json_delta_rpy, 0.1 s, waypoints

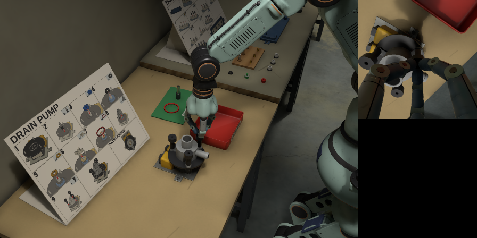R 385 289 128, 1 0 -100, -99 -16 -1, 6, tips 0 -11 146, 10 6 146, -9 6 146. Base. Camera -74 1094 976, 42 -63 -65, -83 -56 1

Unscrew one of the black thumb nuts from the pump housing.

{"arm": {"position": {"x": -0.9, "y": -0.6, "z": -4.0}, "rotation": {"roll": -0.2, "pitch": 0.5, "yaw": 18.5}, "grip": 0.11, "thumb": {"thumb_x": 0.0, "thumb_y": -4.4, "thumb_z": 2.1}, "index": {"index_x": 5.3, "index_y": 0.4, "index_z": 2.3}, "middle": {"middle_x": -5.0, "middle_y": 3.8, "middle_z": 3.0}}, "base": {"forward": -0.2, "left": -0.1, "turn_left": 0.0}}
